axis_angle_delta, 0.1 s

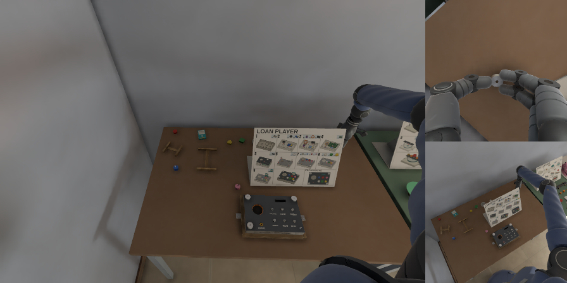R 726 -891 32, 0 0 -100, -64 77 0, 12, tips 0 -19 158, 15 15 161, -15 16 161. Base. Camera 135 -29 923, 66 -15 -74, -23 -97 -1

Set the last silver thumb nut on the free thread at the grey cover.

position: -0.1 0.0 0.7; rotation: 0.04 0.02 1.00 1.8; gripper: 0.0; thumb: 0.0 0.3 -0.1; index: 0.0 -0.4 -0.2; middle: 0.0 -0.5 -0.3
base: 0.0 0.0 0.0
